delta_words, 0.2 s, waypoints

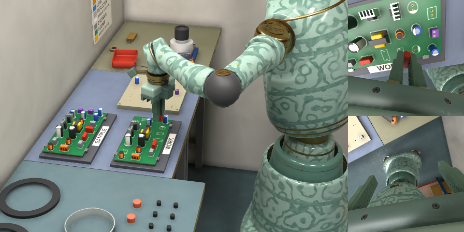R 173 652 2009, 0 100 0, 39 0 92, 110. L -40 895 1524, 0 100 1, 58 -1 81, 10. Base. Camera 953, 0 51 86, 100 -1 0

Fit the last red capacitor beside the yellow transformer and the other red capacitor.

R away 1 tipaway 0 L left 2 down 22 near 48 ccw 24 close 10 B500500500
